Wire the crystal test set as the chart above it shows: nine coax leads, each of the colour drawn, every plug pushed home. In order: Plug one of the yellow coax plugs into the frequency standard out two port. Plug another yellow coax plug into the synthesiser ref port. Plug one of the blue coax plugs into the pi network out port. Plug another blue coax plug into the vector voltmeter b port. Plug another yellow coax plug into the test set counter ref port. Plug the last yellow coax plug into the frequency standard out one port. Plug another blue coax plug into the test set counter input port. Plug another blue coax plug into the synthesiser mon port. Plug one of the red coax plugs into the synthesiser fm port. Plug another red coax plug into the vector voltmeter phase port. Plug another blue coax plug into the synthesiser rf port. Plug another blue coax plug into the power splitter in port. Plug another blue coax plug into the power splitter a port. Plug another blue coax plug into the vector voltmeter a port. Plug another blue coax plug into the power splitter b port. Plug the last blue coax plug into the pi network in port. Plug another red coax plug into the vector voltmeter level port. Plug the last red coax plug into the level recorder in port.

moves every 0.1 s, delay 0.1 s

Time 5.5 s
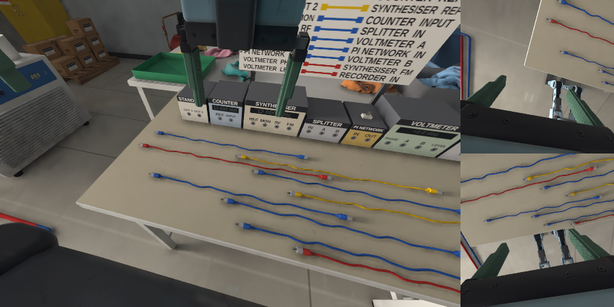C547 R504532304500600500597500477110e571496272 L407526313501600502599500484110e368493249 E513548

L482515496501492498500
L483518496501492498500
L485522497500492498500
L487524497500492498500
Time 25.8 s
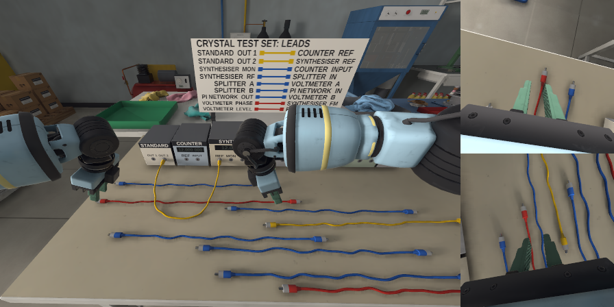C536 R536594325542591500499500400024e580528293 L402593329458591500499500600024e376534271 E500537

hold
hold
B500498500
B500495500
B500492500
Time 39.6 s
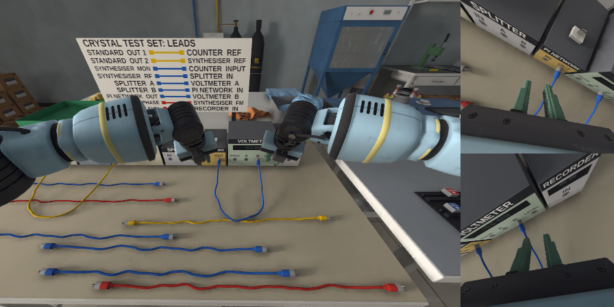C536 R538586358499589545595516472024e600531286 L475586358503589545595484526024e409534292 E500537

R516500481498518498500e503492497 L476499478498481503500
R516502481498518498500 L477502479498481503500
R515502481498518498500 L478502479498481502500
R514504481498518498500 L478504478498481502500
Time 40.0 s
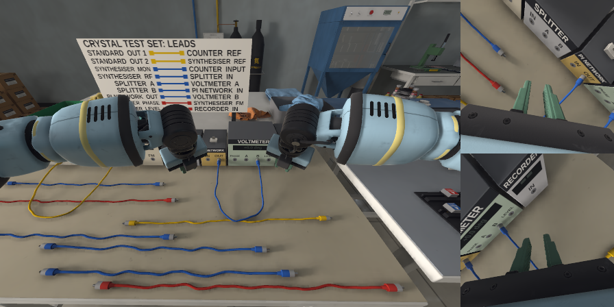C536 R545586349514590541584512447024e601528285 L465586349486590541584489553024e405531290 E500537

R514504481499518498500 L478504479499481502500
R514505481499518498500 L478505479498481502500
R514505482498518498500 L478505479498481502500
R514505482498518499500 L479505480498481501500
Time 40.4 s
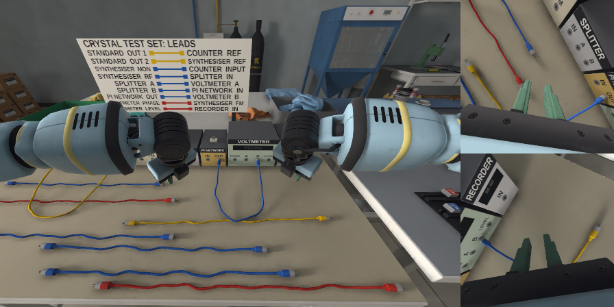C536 R551588340527590534567508426024e602527284 L455587339473590533566492575024e401532289 E500537

R514505481498518499500 L479505480498481501500
R514506481498518499500 L478505480498481501500e490499495
R514506482498518499500 L479505479498481501500
R514505482498518499500e505499497 L479504480498481501500
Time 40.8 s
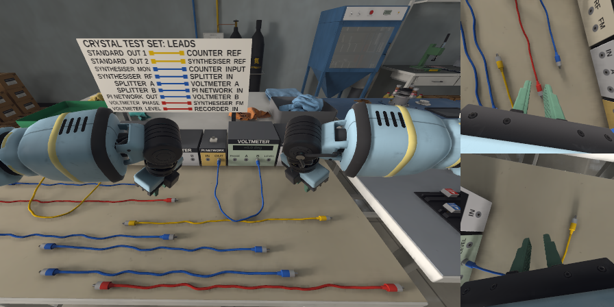C536 R557590332536590523544505410024e604528283 L446589330463591522542495591024e396533286 E500537

R514505482498518500500 L479505480498481501500
R514505482498517500500 L478505479498481501500e487497492
R514506482497517499500e503502498 L479505480498482500500e488493491
R511504486498514499500e506504497 L484503485498486500500
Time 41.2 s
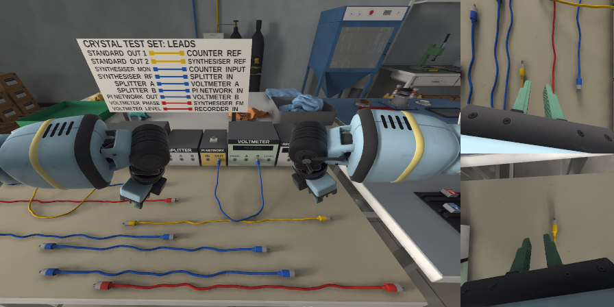C536 R564593324541591510518502402024e607529282 L436592321458590508514498599024e391533283 E500537

R508503490499510500500e506504497 L488503489498490500500
R504501495 L494501494499495500500
R501501498499501500500
hold
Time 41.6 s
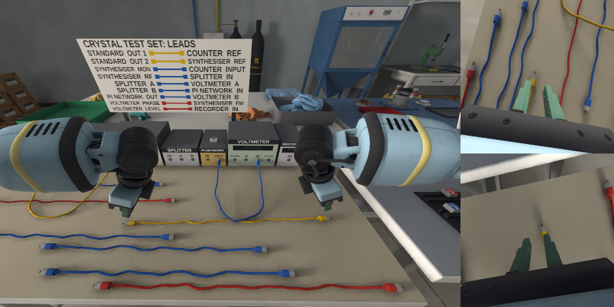C536 R567594319542591502503500400024e609530281 L431593316458591499498500600024e387532281 E500537

R500500501500500500500 L501500500500500500500
hold
R500502499 L500502500
R503510496500501500500 L497510498500499500500
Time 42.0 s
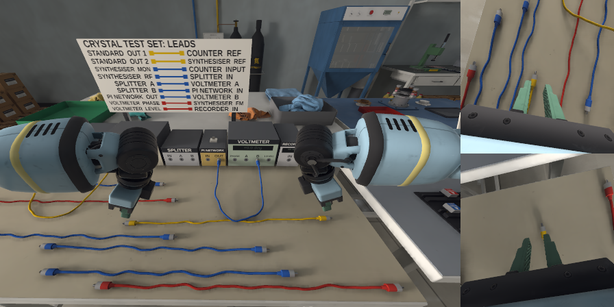C536 R567594319542591501503500400024e609530281 L431593316458591499498500600024e388532281 E500537

R507519493500502500500 L495518496500498500500
R507523492500502500500 L496523496500498500500
R505524493500502500500 L497524497
R503522497 L498522499
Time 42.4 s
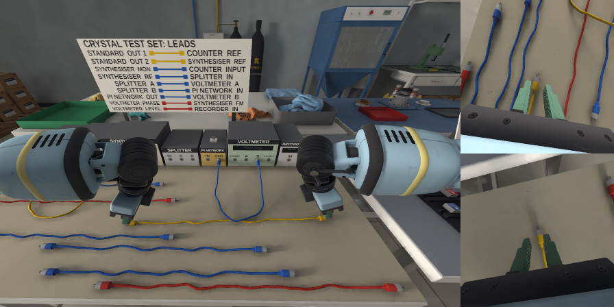C536 R569601317542591500501500400024e611533280 L429600315458591498496500600024e387536281 E500537

R501518499 L499519499
R500510500 L500511500
hold
hold
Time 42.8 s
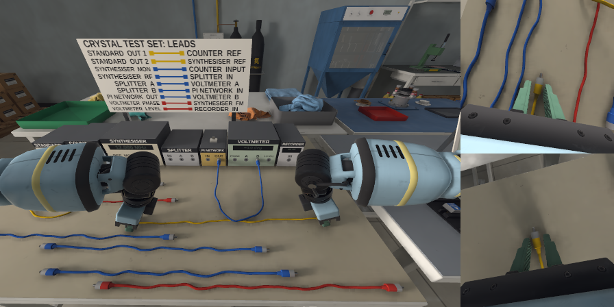C536 R570608316543590500499500400024e611537280 L429607315457590498496500600024e387539281 E500537

R500503500500500501476 L500502500500500500476
hold
hold
hold
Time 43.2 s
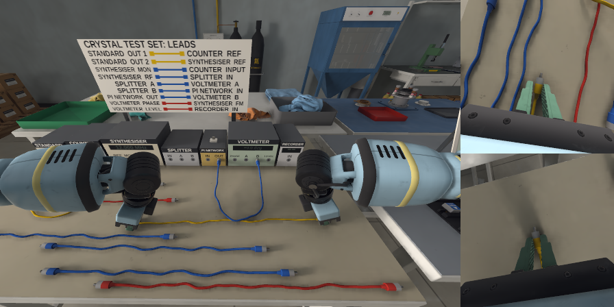C536 R570608316542591500500500400013e611537281 L429607315457590498496500600013e387540281 E500537

R500502502 L500500502
R500492502500498500500 L500491502500501500500
R499479502500497500500 L501478502500503500500
R499461500500495500500 L502462500500506500500e497479496
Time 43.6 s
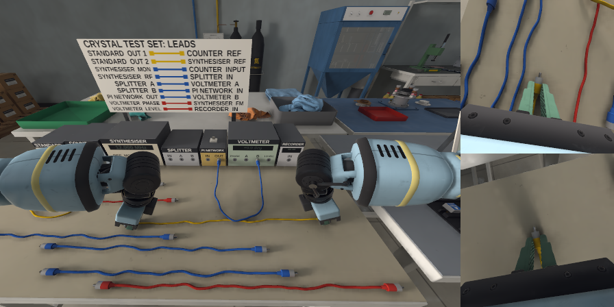C536 R570607316542591500501500400013e611536280 L429606314457590498496500600013e386539281 E500537

R498450499500493500500e503488496 L502452500500508500500e499467494
R496445499500491500500e500465492 L503447500500509500500e501460492
R493447498500489499500e495453491 L505447500500511500500e504458491
R487449497500487499500e493463493 L508452499500514500500e504464491
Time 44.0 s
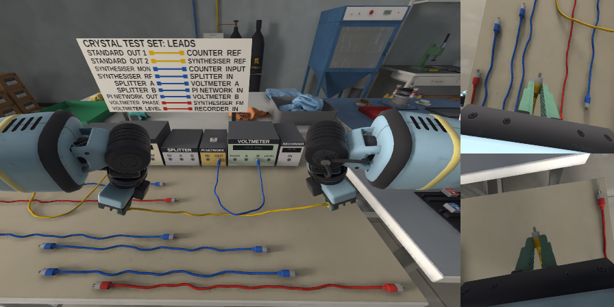C536 R569587316542591505511500401013e612526277 L430586315458591503507500600013e386526278 E500537

R482458495500484500500e493477496 L511459498499517500500e504475493
R480467496500483500500e493481497 L513467498499519501500
R478473496500482500500e492485499 L514473498500519501500
R474477495499482500500 L511478498500519500500
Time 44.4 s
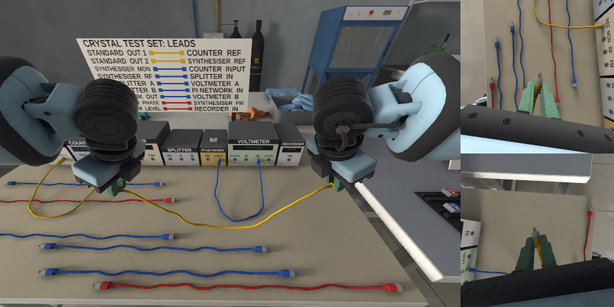C536 R562568314540591515533501406013e609513275 L435568314460591513532500595013e387514275 E500537

R471480495500483500500 L507480498500519500500
R465484496500483500500 L501485499500519500500
R459489497500482500500 L496489500500519500500
R453493499500482500500 L490493500500518499500
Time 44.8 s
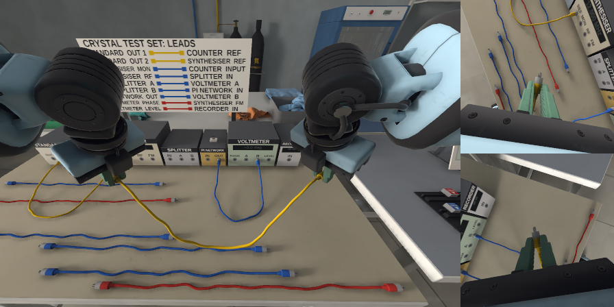C536 R549559312535591524557500418013e603509277 L438559313465590525558500582013e386511272 E500537

R449496500500482500500e465492513 L486496500500518499500
R447498500500483500500e462493512 L484497500500519500500
R449498499500484500500e462496511 L483498499500518501500
R459499499500486501500e470499508 L486499500500514500500
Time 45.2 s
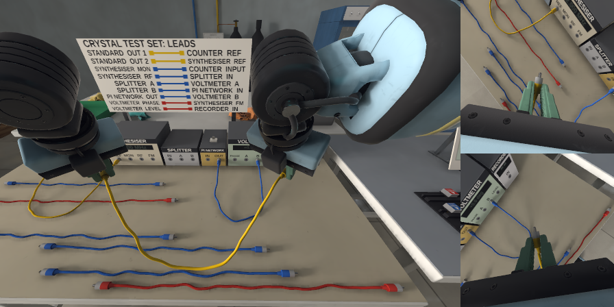C536 R527557312528590533577500436013e588505282 L432557313474590534579500562013e377514265 E500537

R471499500500490501500e480498504 L491499500500510500500
R485500500500495501500 L496499500500505500500
L499499500500502500500
hold
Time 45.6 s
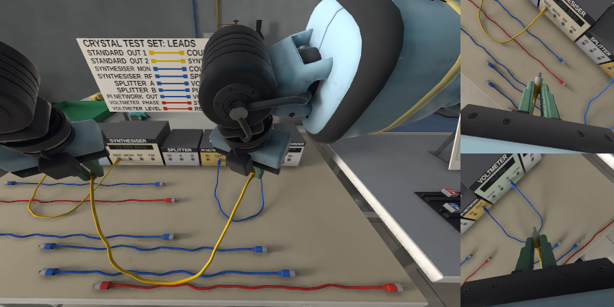C536 R514556312522591536586500448013e578505285 L428556313479590537587500549013e371517259 E500537

hold
hold
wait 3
B500502500
B500504500
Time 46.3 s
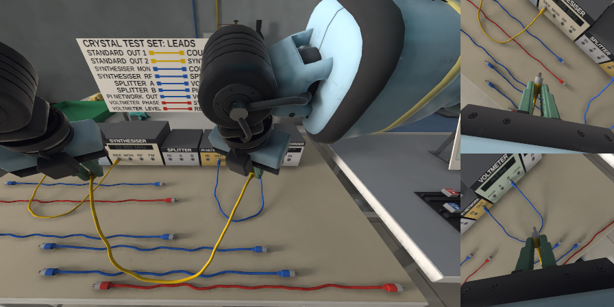C536 R514556312521591536586500449013e578505285 L428556313480590537588500548013e371517259 E500537

B500507500
B501510500
B501512500
B501514500
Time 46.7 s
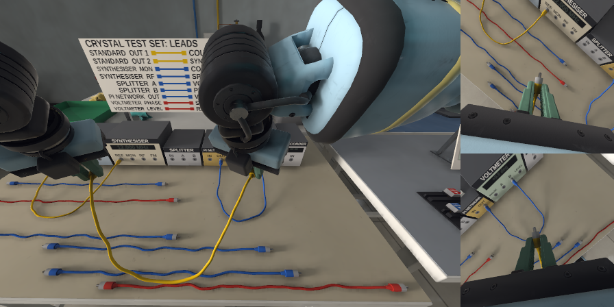C536 R514556312521591536586500449013e578505285 L428556313479590538588500548013e371517259 E500537

B500517500
B500520500
B501522500
B501524500
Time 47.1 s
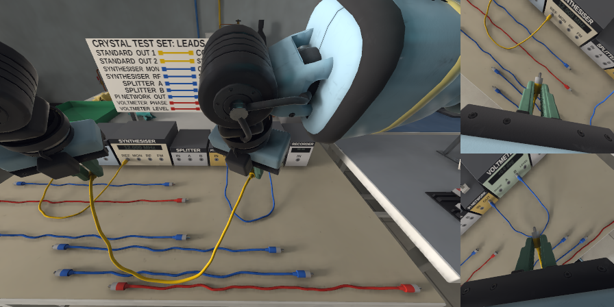C536 R514556312521591536586500449013e578505285 L428556313479590537588500548013e371517259 E500537

B501525500
B501527500
B502529499
B502532499
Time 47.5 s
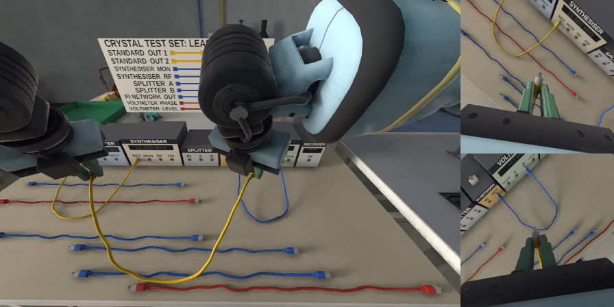C536 R514556312521591536586500449013e578505285 L428556313479590537588500548013e371517259 E500537

B501533500
B501534500
B502535500
B502537500
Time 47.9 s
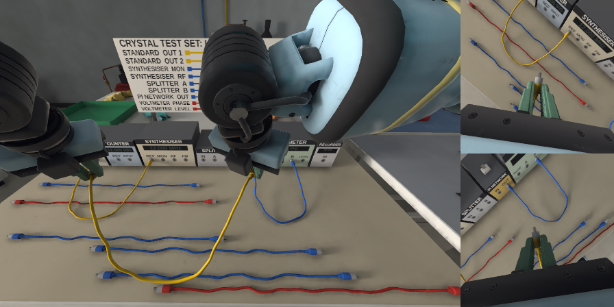C536 R514556312521591536586500448013e578505285 L428556313480590537588500548013e371517259 E500537

B502538500
B501538500
B501539500
B502539500
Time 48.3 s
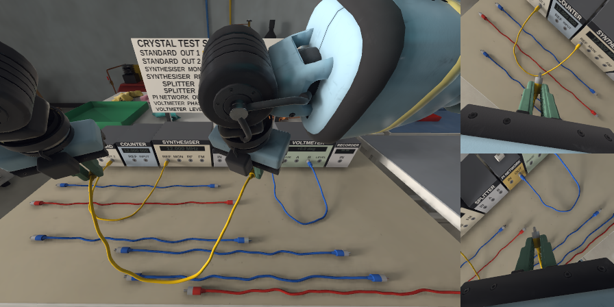C536 R514556312521591536586500448013e579505285 L428556313480590537588500548013e371517259 E500537

B502540499
B502540499
B502540500
B502539500
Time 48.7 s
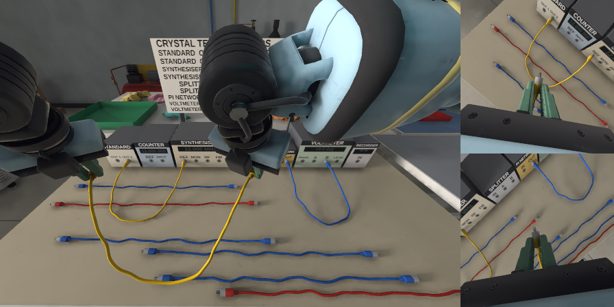C536 R514556312521591536586500449013e578505285 L428556313480590537588500548013e371517259 E500537

B501539500
B501539500
B502538500
B502537500
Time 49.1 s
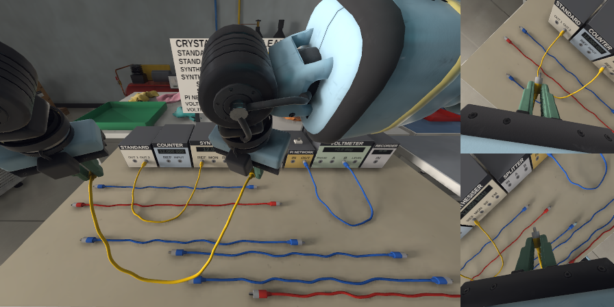C536 R514556312521591536586500449013e578505285 L428556313480590537588500548013e371517259 E500537

B502535500
B501534500
B501533499
B501532499
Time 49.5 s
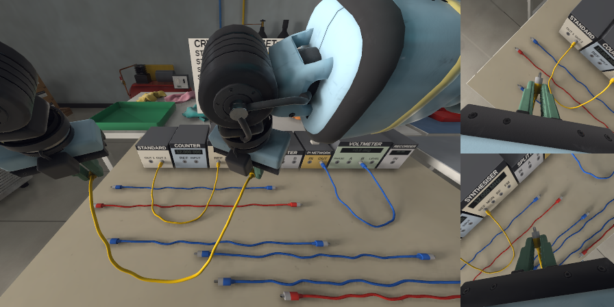C536 R514556312521591536586500448013e578505285 L428556313480590537588500548013e371517259 E500537

B502530500
B501528500
B501526500
B501525500
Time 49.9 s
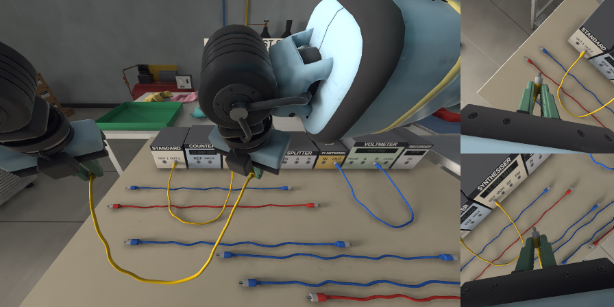C536 R514556312522591536586500448013e579505285 L428556313480590537588500548013e371517259 E500537

B501522500
B501520500
B501517500
B501515500
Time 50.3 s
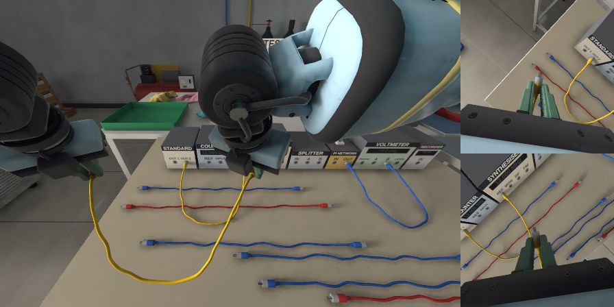C536 R514556312522591536586500448013e579505285 L428556313480590537588500548013e371517259 E500537

B500513500
B500510500
B500507500
B501505500
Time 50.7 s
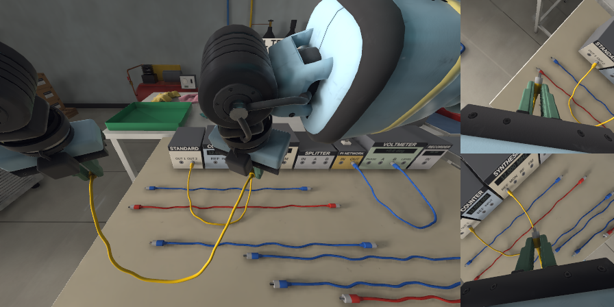C536 R514556312522591536586500448013e579505285 L428556313480590537588500548013e371517259 E500537

hold
hold
hold
hold
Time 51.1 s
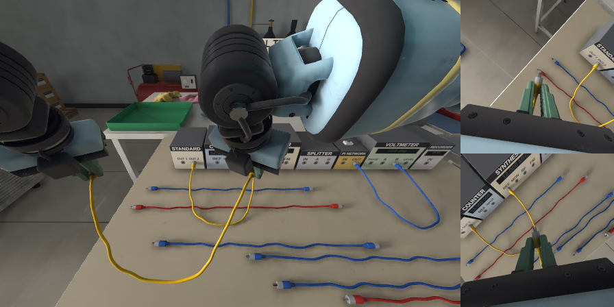C536 R514556312522591536586500448013e579505285 L428556313480590537588500548013e371517259 E500537

hold
hold
hold
R495501510501497501500 L505501511501503499500
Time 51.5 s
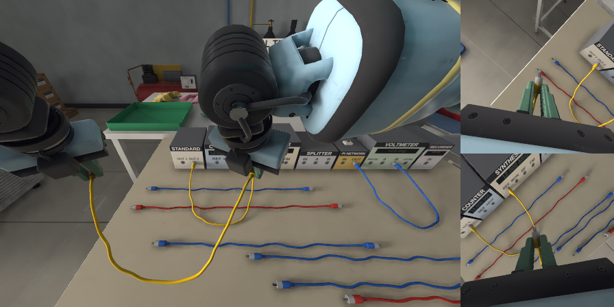C536 R514556312521591536586500449013e578505285 L428556313480590537588500548013e371517259 E500537

R488503523502493503500 L511503523502506497500
R482505536502490505500 L518505536502510495500
R478506545503487507500 L523506545503513493500
R475508549503486507500 L524508549503514493500e513506519
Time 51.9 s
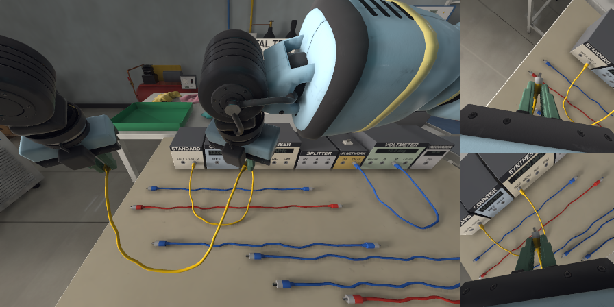C536 R509557321514591540590505456013e577508287 L432557322487590541591495541013e373518263 E500537

R475511549503486507500 L524511550503514493500e515507520
R476517547503486508500 L524516548502514492500e516511521
R477523545503486508500 L523522545502513492500e516515521
R478529541502487507500 L521528541502512493500
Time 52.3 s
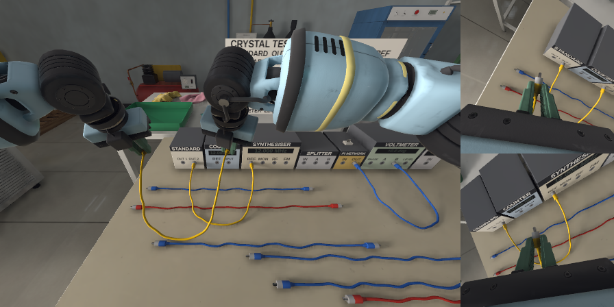C536 R499563342496590544596516476013e573517291 L443562343505590544597484521013e380522272 E500537

R480536535501488506500 L519535536501512494500
R484545525501490505500 L515543525501510495500
R488549514501493505500 L512548514501508495500
R491545506501495503500 L508545506501505497500e503520505
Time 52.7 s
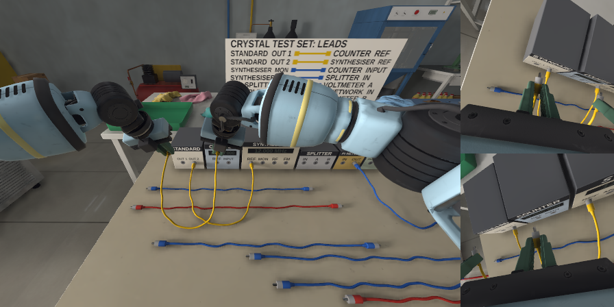C536 R491578358481588543597525493013e568531295 L451577358520588543597476504013e386532280 E500537

R493537503501497502500 L506537503500503498500
R495530502 L506529502
R496525501 L505525501
R497513501 L503513501
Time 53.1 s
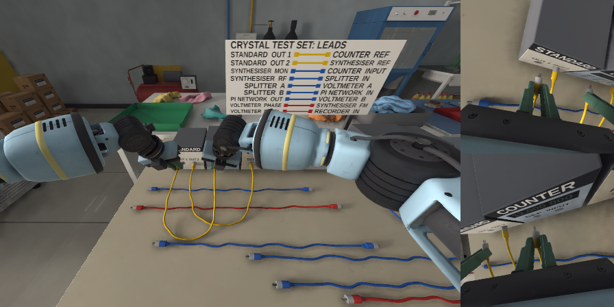C536 R488596360475587543596528498013e566541296 L454595361526587542596472499013e388540282 E500537

hold
R500500500
hold
L499500501
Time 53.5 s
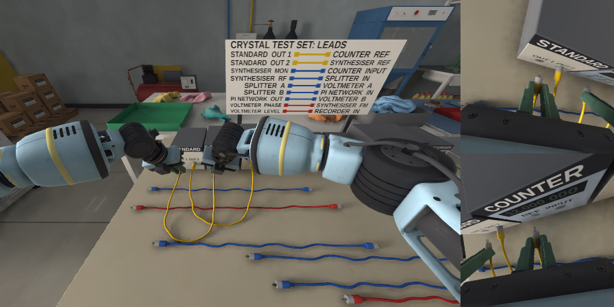C536 R487599360475587543596528498013e565543296 L455599361526587542596472499013e389542282 E500537

R502501503499499500500 L498501504
R504502507 L497501507
R504502510 L498501509
R502501510 L499500510
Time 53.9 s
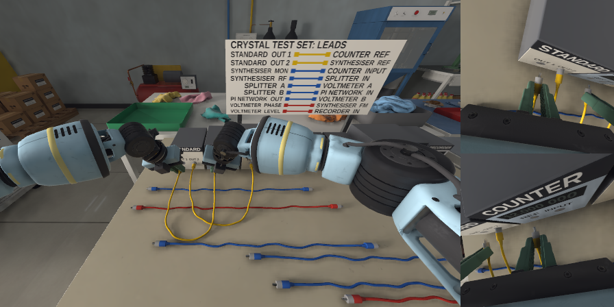C536 R488600362475587542596528499013e565544296 L454599363526587542596472499013e389542283 E500537

R501500509 L499500510
R500500509 L499501509
R500500509 L500501509
R499501510 L501501510
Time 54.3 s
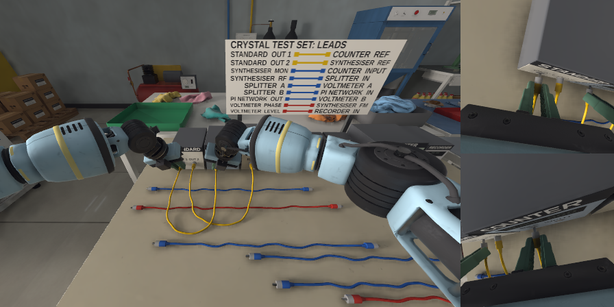C536 R489600366475587542596528499013e563545296 L453599367526587542596472499013e391543284 E500537

R499502512 L501502512
R499503513 L501503513
R499503513 L501503512
hold
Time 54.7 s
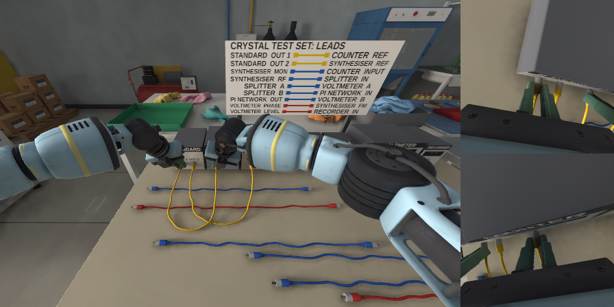C536 R489600369475588541596528499013e560546297 L454599370525588541596473499013e394544287 E500537

hold
R499502504 L500501505
R500501500501500500511 L500500501502500499511e495496498
R500500500 L500500500
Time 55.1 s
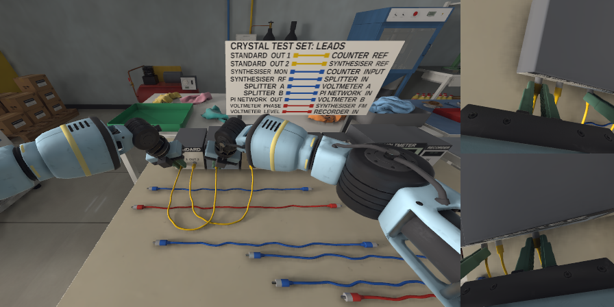C536 R489600369475588541596528499013e560545297 L453599369525588541596473499013e394544287 E500537

R500500500
hold
R500499499 L499498499
R503492496 L497491496
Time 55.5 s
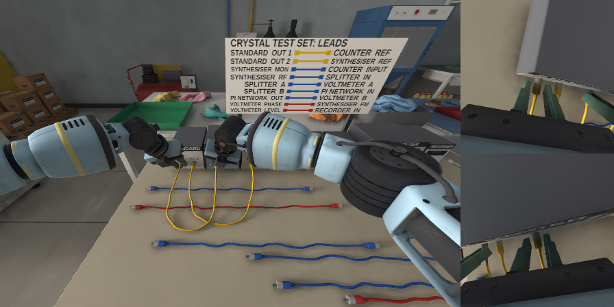C536 R489598368476587542596528499024e561544296 L454598368526587542596472499024e393542285 E500537

R507482491e515483499 L495482491500499501500
R516477486501505499500e521478499 L493478485500495502500
R524478483500510497500 L491479483500490503500
R531484483499514495500 L490484482500486505500
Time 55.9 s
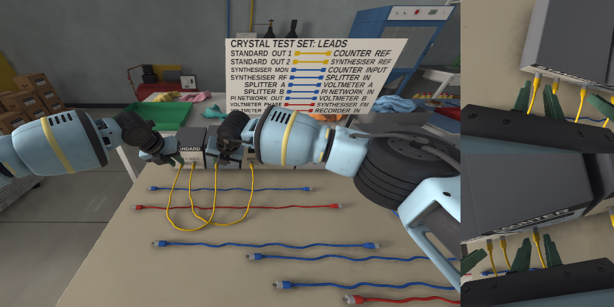C536 R492593364477587543596527496024e567539296 L452592365524587543596473502024e389538283 E500537

R535488484499517495500 L491488483499483506500
R535492485499518495500 L492492485498482505500
R534494488498518495500 L493494487499482504500
R533497491498519495500 L493498490499482504500
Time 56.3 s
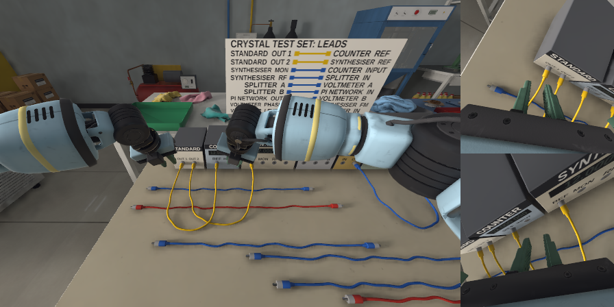C536 R506587357494589546594520473024e576532294 L447586357506589546595480525024e387533281 E500537

R532500492498519496500 L493500492498482504500e508491504
R531502494498519497500 L493502493498482503500
R530503495498518497500 L493502495498482503500
R530504496498518497500 L492504496498481502500
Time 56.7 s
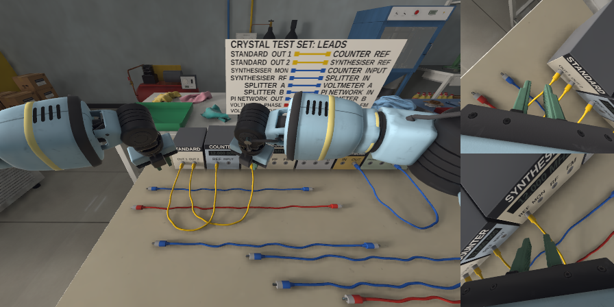C536 R520587353512590542583514447024e581529293 L444586353489589543585486550024e390530282 E500537

R530503496498519498500 L493504496498481502500
R529504497498519498500 L493504496498482502500
R529505497498519498500 L494505497498482502500e511499506
R529506497498519498500 L493505497498482502500e511499506
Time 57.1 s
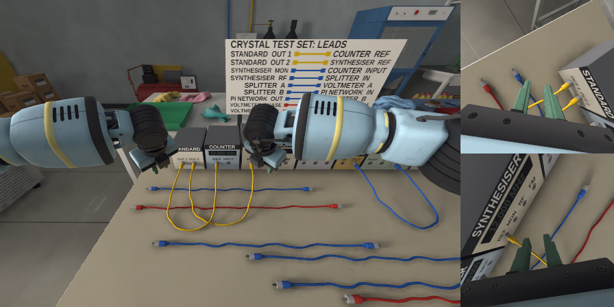C536 R533588351526590534566510425024e584529292 L441587352475590535568490573024e395530285 E500537

R530506498498518498500 L493505497498482502500e511501506
R529505498497518499500 L493505497498482501500e510503506
R529506498497519499500 L494506497498482501500e512503507
R529505498498519499500 L494504498498481501500
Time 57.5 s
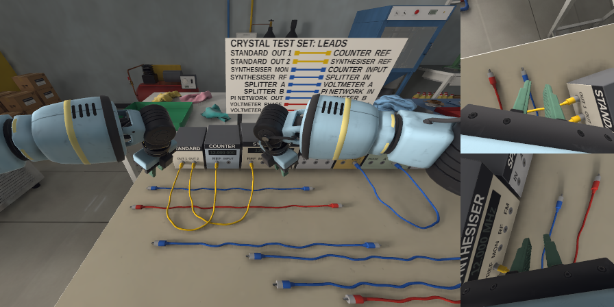C536 R546590349536591522542505410024e587530291 L438589350465590524546494589024e400530288 E500537

R529506497498519499500 L493507497497481501500
R529505498498518499500 L493506498498482500500
R527505498497517499500 L494505498498483500500
R522504498498514500500 L495504497498486501500
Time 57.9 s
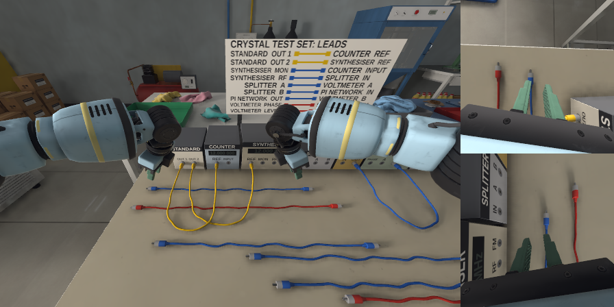C536 R559593348542591508515502401024e590532290 L435592349459591510519497598024e404532290 E500537

R516503498499510500500 L496503498499490501500
R508501499499505500500
R502500500
L500500500500500500500
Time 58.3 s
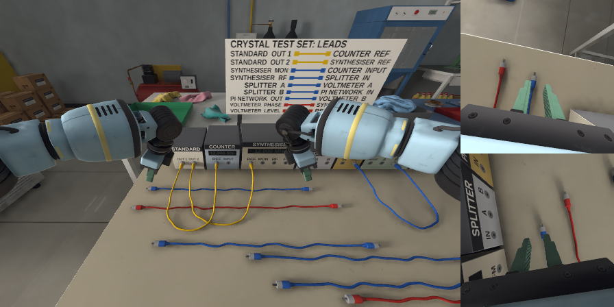C536 R566594348542591499499499400024e592534290 L434593348457590502504499600024e406534291 E500537

hold
R500502499 L500501500
R503510496500501500500 L498510498500498500500
R506518493 L495519496500496499500e497507500
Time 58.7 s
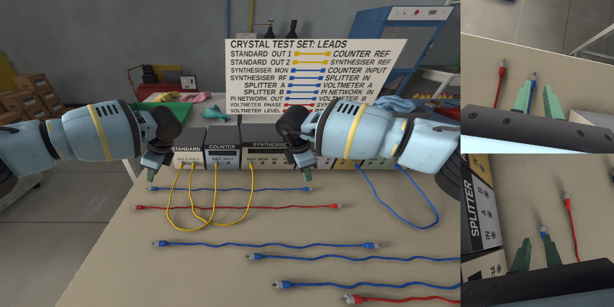C536 R566595347542591499499500400024e592534290 L434594348457590502503499600024e406534291 E500537

R507523492500501500500e508507498 L495524496499496499500e498509500
R506524493 L496523497500497500500
R503522496 L498521499
R500519499 L500518500
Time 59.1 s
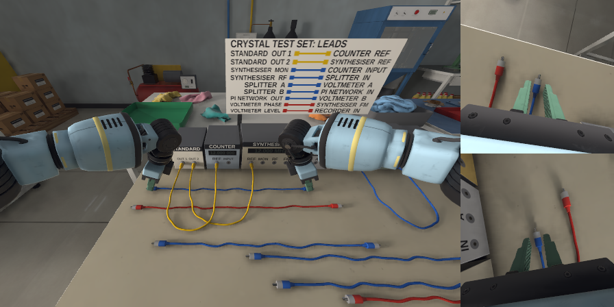C536 R569605344542591499498500400024e595537289 L432604347458591499498500600024e405538291 E500537

R500511500 L501511500
hold
hold
R500504500500500500476 L500503500499500500476
